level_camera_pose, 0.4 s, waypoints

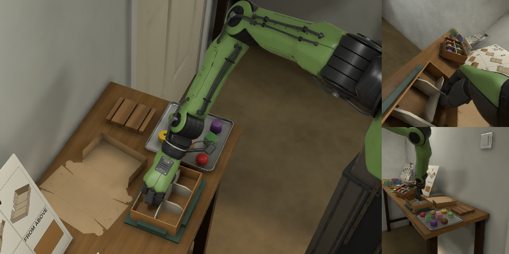R 12 1228 838, -19 98 1, -42 -7 -90, 0, tips 14 38 125, 24 53 126, 7 55 125, -10 42 57. Base. Camera 2074, 6 75 66, 100 -8 0
R503807459481598501458493410000t500500500i500500500m500500500r500500500 B500500500

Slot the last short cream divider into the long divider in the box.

R503807460481598501458493410015t500494500i499509499m500506500r500499503
